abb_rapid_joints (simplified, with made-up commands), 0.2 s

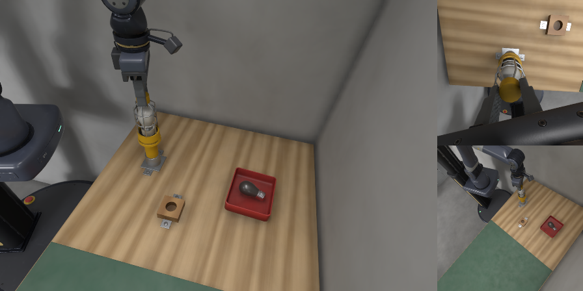R joints 8 23 78 0 79 169, 498 -62 243, 0 0 -100, 5 -100 0, 30. Torso joints 459. Camera 614 -573 604, 10 69 -72, 99 -7 7
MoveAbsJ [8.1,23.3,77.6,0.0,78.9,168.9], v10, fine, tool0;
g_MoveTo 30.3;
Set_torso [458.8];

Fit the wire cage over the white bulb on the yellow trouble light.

MoveAbsJ [8.2,23.2,77.8,-0.1,78.9,169.4], v10, fine, tool0;
g_MoveTo 0.0;
